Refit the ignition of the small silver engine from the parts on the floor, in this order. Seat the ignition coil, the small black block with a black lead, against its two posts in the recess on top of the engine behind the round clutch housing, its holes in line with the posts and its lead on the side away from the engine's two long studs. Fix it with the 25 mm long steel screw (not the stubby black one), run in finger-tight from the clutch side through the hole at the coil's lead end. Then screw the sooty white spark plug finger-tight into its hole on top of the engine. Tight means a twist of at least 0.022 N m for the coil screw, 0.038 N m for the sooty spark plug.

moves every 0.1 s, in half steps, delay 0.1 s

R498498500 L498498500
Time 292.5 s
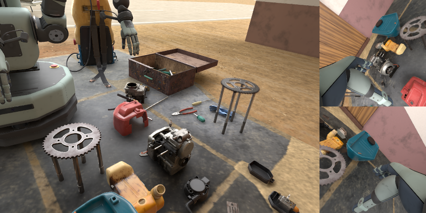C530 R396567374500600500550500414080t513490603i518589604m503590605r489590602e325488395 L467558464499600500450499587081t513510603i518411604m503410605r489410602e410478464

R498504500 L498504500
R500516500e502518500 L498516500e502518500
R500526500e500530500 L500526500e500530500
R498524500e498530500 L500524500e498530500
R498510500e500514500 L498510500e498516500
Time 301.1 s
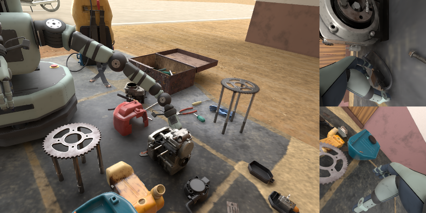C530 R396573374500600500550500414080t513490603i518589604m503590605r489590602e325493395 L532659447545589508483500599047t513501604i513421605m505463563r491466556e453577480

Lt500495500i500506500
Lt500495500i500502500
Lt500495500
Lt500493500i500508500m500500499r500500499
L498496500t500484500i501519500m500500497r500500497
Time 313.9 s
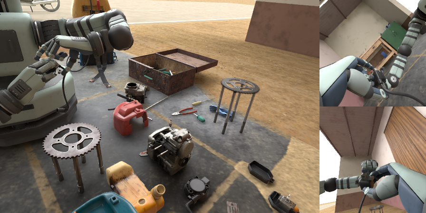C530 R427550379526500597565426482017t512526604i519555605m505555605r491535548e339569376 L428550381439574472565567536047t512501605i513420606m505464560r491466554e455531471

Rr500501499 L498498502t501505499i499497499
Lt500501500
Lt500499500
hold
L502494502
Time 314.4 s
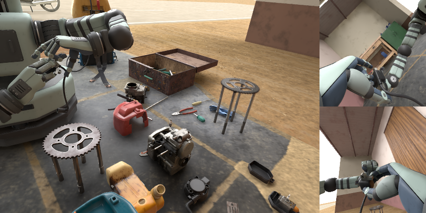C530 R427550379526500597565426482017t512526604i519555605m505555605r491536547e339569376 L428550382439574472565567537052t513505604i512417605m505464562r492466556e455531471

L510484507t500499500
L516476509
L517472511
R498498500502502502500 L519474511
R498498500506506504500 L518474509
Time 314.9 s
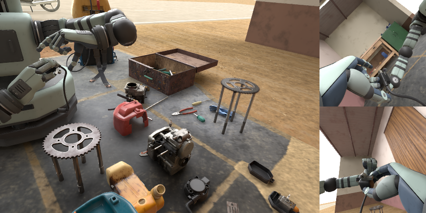C530 R427550379527500596565427482017t512526604i519555605m505555605r491536547e338569376 L432544384439574472565567536051t513504604i512417605m505464562r492466556e455531472

R498498502512512505500 L512480507512486505500
R498500504518516509500 L504490504535456518500e499476558
R498500504521518511500 L500496502555432527500e493468584
R496500504525520511500 L500500502561424528500
R496502504525522511500 L500500502561424528500
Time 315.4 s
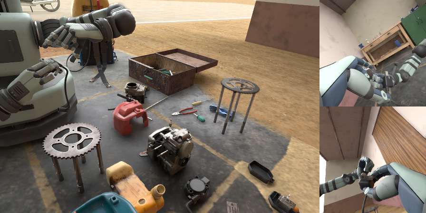C530 R427550380541486590567437459017t512526604i519555605m505555605r491536547e326572368 L434542384439574472528553580051t513504604i512417605m505464562r492466556e453524487

R498502504525522513500 L500500500562424530500
R498502506525522513500 L500498500562422530500
R498502506525522511500 L500498502563422528500e476450499
R498500504525522511500 L500498502563424528500
R498498504525520513500 L500498500561424528500
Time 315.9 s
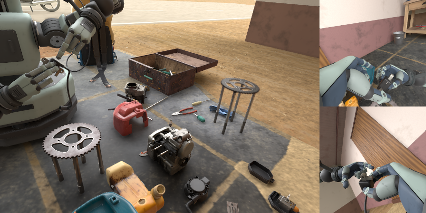C530 R427551381561471574561458433017t512526604i519555605m505555605r491536547e316574364 L434542385439574473455496589051t513504604i512417605m505464562r492466556e447512491

R498498506527520514500 L498496500562422530500
R498500506525522511500e488520503 L498498500562422530500
R500500506525522511500t504521492i499489496 L498498500560422530500
R500500506525522513500 L500500502562422530500
R498498506523520511500 L498500502557430527500
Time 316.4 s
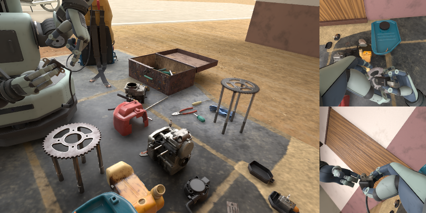C530 R428551381578464551549485414016t512525604i519555605m505555605r491536547e314578365 L435542385439574472421442518051t513504604i512417605m505464562r492466556e430493470

R498498504520516509500 L496498500545444523500e418478395
R500498506516512507500 L498498500539452518500
R500498506516512507500 L496498500533458516500
R500498504520516509500 L494500500516472509500e468504458
R500496506523520511500 L496502506498484498500
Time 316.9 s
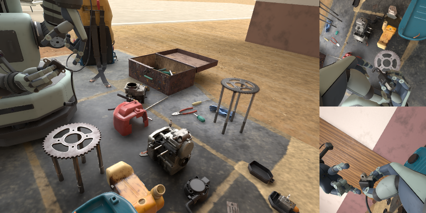C530 R428551382587463532536505407016t513526604i519555605m505555605r491536547e317580367 L434542384440574471435433464051t513504604i512417605m505464562r492466556e411491447

R499496510525522513500 L495506516486484491500
R500498508525522513500e539516526 L493510518483482489500e565500586
R500498508523520511500 L493506518479480487500e551500585
R500498506523518511500 L491508514479480489500e538502572
R500498506518514509500 L493506510484484491500
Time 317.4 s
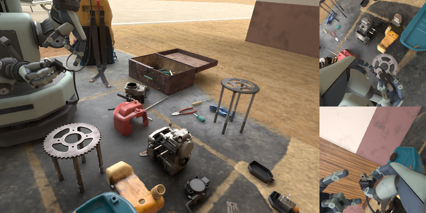C530 R428551383595469506516530406016t513526604i519555605m505555605r491536547e327583373 L433544388454573449435433464051t513504604i512417605m505464562r492466556e426490468

R500498504512510505500 L496504508490490493500
hold
L498498502498498500500
hold
hold
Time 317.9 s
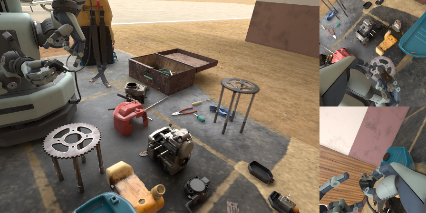C530 R428551383596471500511535407016t513526604i519555605m505555605r491536547e330581374 L433545388459571443435433464051t513504604i512417605m505464562r492466556e428491472

hold
hold
hold
hold
L496506494502502500500
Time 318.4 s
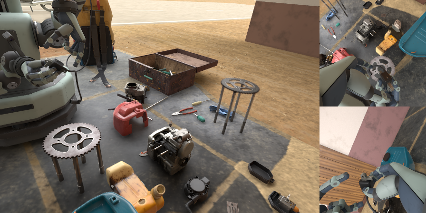C530 R429551383596471501511535407016t513526604i519555605m505555605r491536547e330581374 L433545388459571443435433464051t513504604i512417605m505464562r492466556e428491472

L495512488504502500500
L495512486504502500500
L495510488502502500500
L493510490
L492510492
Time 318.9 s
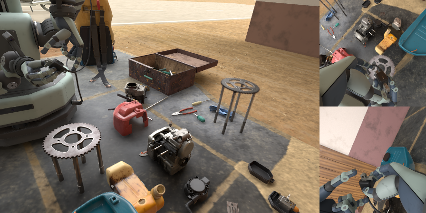C530 R428551383596471500511535407016t513526604i519555605m505555605r491536547e330581374 L431548385457572446435434463051t513504604i512417605m505464562r492466556e427492467

L492508494i501501501
L494508494
L496504496
hold
L498498500
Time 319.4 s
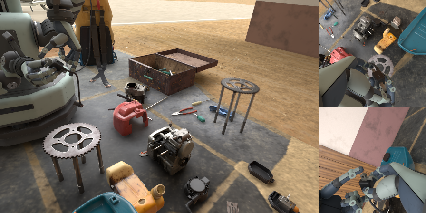C530 R428551383596471501511535407016t513526604i519555605m505555605r491536547e330581374 L430550384457572446435434463051t513504604i513418606m505464562r492466556e427492466

hold
hold
hold
hold
hold
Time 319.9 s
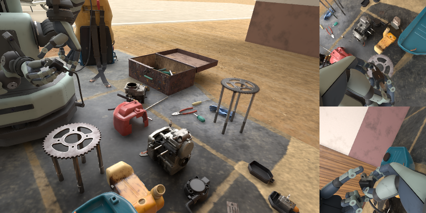C530 R428551383596471501511535407016t513526604i519555605m505555605r491536547e330581374 L430550384457572446435434463051t513504604i513418606m505464562r492466556e427492466

hold
hold
hold
Lt500497500
L498496502t500494500i500503499
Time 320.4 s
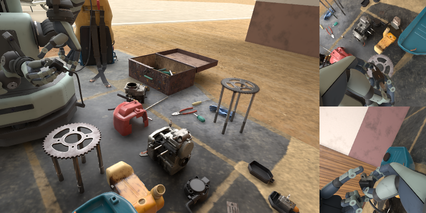C530 R428551383596471501511535407016t513526604i519555605m505555605r491536547e330581374 L430550384457572446435434463050t513503604i513418606m505464562r492466556e427492466

Rt503520493m499489496
Lt500495500i500503499
Lt500495500i500505500
L500498500t500495500i500507500
Lt499500500i500507500
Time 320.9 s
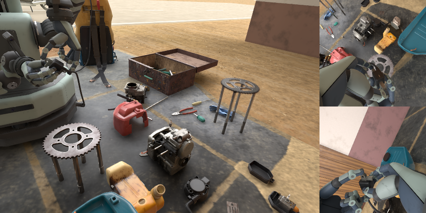C530 R429551383596471501511535407017t513525604i519555605m505554605r491536547e330581374 L430550384457572446435434463041t513497604i513423605m505464562r492466556e427492466

Lt500496500
Lt501485500i501514500m500500498r500500498
Lt502474498i501523499m500500497
Lt502471496i502526497r500500497
Li502527496m500500497
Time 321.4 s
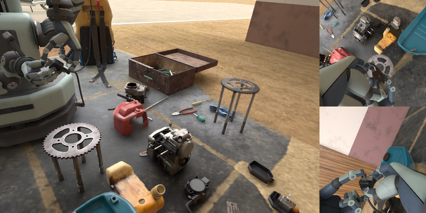C530 R429551383596471501511535407017t513525604i519555605m505554605r491536547e330581374 L430550384457572446435434463038t513495605i513427605m505464560r492466553e427492466

L498498500m500500497r500500498
Lr500500498
Lm500500497r500500498
hold
Lm500500497r500500498
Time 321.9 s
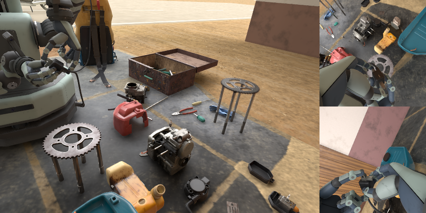C530 R429551383596471500511535407017t513525604i519555605m505554605r491536547e330581374 L430550384457572446435434463037t513495605i513426605m505464556r492466551e427492466

hold
Rt501511497i500495499m500495498
Rt500501500i500499500m500499500 Lm500499499r500499498
Rt500499500i500501500m500501500
hold
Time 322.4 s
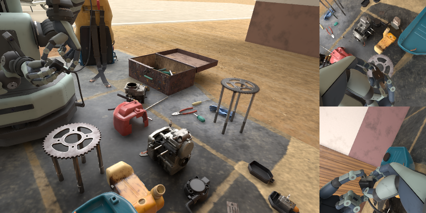C530 R428551383596471500511535407019t512523605i519556605m505555605r491536547e330581374 L430550384457572446435434463038t513495604i513426605m505463553r492465548e427492466

Rt500499500i500501500m500501500
Ri500501500m500501500 Lr500499499
Rt501495500i500505500m500505500
Rt500493500i500507500m500507500r500499504
Rt500494500m500505500 L498498500
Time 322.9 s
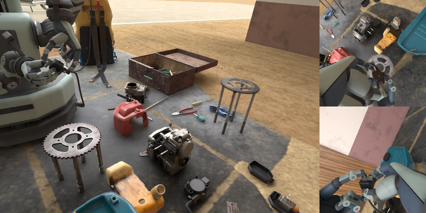C530 R428551383596471501511535407028t513519605i519560605m505560605r491536547e330581374 L430550384457572446435434463038t513495604i513426605m505463553r492464547e427492466

Rt500497500i500502500r500500505
Rm501500500r500499505
hold
Rr500499503
hold
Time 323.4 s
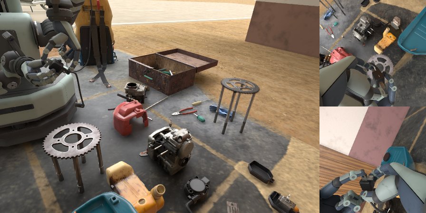C530 R429551383596471501511535407034t513516605i519563605m505562605r492534555e330581374 L430550384457572446435434463038t513495604i513426605m505463553r492464547e427492466

R490500501 L506496500
R476506501 L520490501
R466508500 L532490504
R460510500e483500489 L537494510500498496500
R458510500e484502491 L547504521501496488500
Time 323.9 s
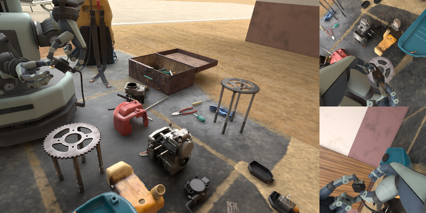C530 R422553383596471501511535407034t513516605i519563605m506562605r491534555e327580372 L437549384458573446434435463038t513495604i513426605m505463553r492464547e427492466

R456512499e482510495 L560516536501492480500
R460510502e484524505 L571528546500488474500
R464508500e483536513 L575532552500488470500
R474506499e485530511 L577534555502488468500
R486502499e494516508 L579534555502486468500
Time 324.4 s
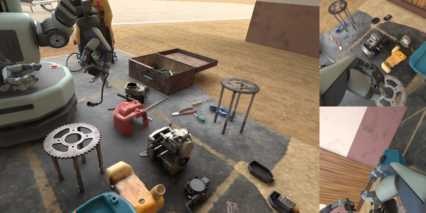C530 R412556383596471500511536407034t513516605i519563605m506562605r491534555e322586373 L457557396482580443424452456038t513495604i513426605m505463553r492464547e432494475

L579534555500486470500
R500498502 L579536555500488468500
L577536553502488468500
L577534555502486468500
L579534555502486468500
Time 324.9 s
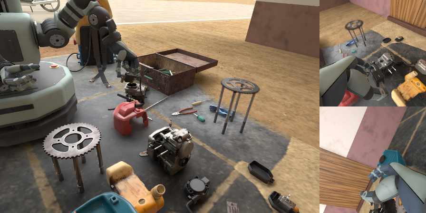C530 R412556383596471500511535407034t513516605i519563605m506562605r491534555e322587373 L481568411513581443419475446038t513495604i513426605m505463553r492464547e438499482

L579536555502486468500e527532514
L579538555500486468500t502472496i502528496e529536510
L577538551500488470500
L576546540501490474500
L571564524501494484500
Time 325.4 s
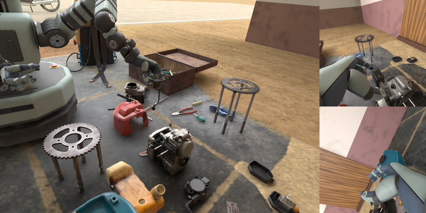C530 R412556383596471500511535407034t513516605i519563605m506562605r491534555e322587373 L501578423539574446422496438038t512495605i513426605m505463553r492464547e444506485

L562576508500496492500
L556584499500498496500
L539590488
L511592477
L492584471
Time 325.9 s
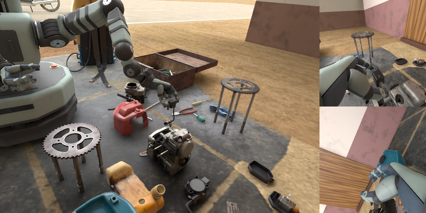C530 R412556383596471500511536407034t513516605i519563605m506562605r491534555e322587373 L516604423545572447423500436038t512495605i513426605m505463553r492464547e452522473

L485566475
L485546481
L483530485
L483520487
L483518487
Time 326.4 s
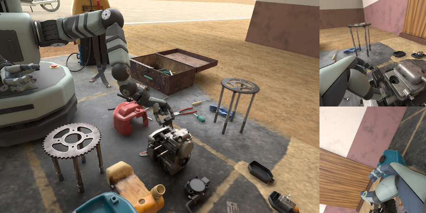C530 R412556383596471500511535407034t513516605i519563605m506562605r491534555e322587373 L511617418545572447423500436038t512495605i513426605m505463553r492464547e453530463

L486512491
hold
hold
L498496500
hold
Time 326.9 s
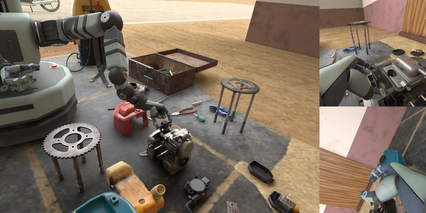C530 R412556383596471500511535407034t513516605i519563605m506562605r491534555e322587373 L510619417545572447423500436038t512495605i513426605m505463553r492464547e452531461

hold
L500496500
hold
hold
hold
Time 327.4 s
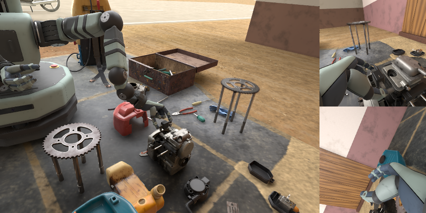C530 R412556383596471500511535407034t513516605i519563605m506562605r491534555e322587373 L510619417545572447423500436038t512495605i513426605m505463553r492464547e452531461

hold
hold
hold
hold
hold
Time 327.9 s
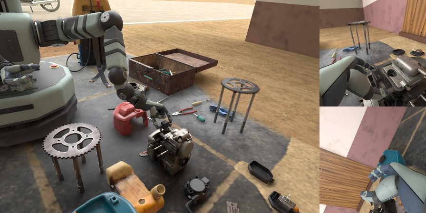C530 R412556383596471500511535407034t513516605i519563605m506562605r491534555e322587373 L510619417545572447423500436038t512495605i513426605m505463553r492464547e452531461

hold
L500506502502500502500
L502514504504500506500
L502516504504500506500
L502514502504500502500
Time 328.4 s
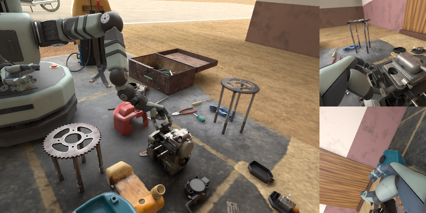C530 R412556383596471500511535407034t513516605i519563605m506562605r491534555e322587373 L510622417542575448423499436038t512495605i513426605m505463553r492464547e453533461

L500512500
L500512500
L500512500
L500510498
L498506500
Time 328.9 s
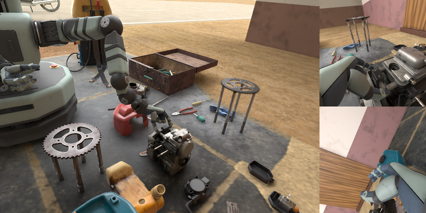C530 R412556383596471500511535407034t513516605i519563605m506562605r491534555e322587373 L510626417542575449423499436038t512495605i513426605m505463553r492464547e453536459

hold
hold
hold
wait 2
L502494500
hold
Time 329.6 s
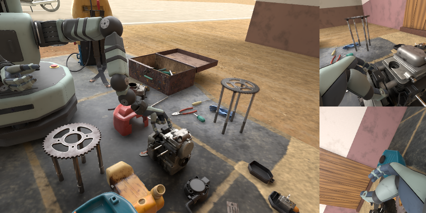C530 R412556383596471500511535407034t513516605i519563605m506562605r491534555e322587373 L510627417542575449423499436038t512495605i512427605m505463553r492464547e453536459

hold
hold
L502496502500500500500t503476497i502523497
L502496500t503479498i502520498
L502496500t502482499i501518499
L502498500t502483499i501515499
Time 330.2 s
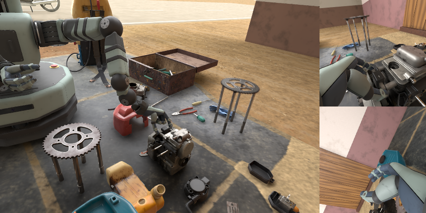C530 R412556383596471500511535407034t513516605i519563605m506562605r491534555e322587373 L511627417542575449423499436039t512496604i512427605m505463553r492464547e452536459

Lt501484499
Lt501484499i501513499
Lt501485499
hold
Lt502486500i501512500
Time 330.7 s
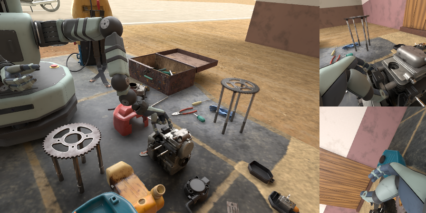C530 R412556383596471500511535407034t513516605i519563605m506562605r491534555e322587373 L511627417542575449423499436039t511497604i512427605m505463553r492464547e453536459

hold
Lt502486500i501511500
Lt502490500i501507500m500500502r500501502
Lt502499501i501498501m500500505r500501504
Lt501504500i500493500r500500506
Lt501505500i500492499m500500505r500500506
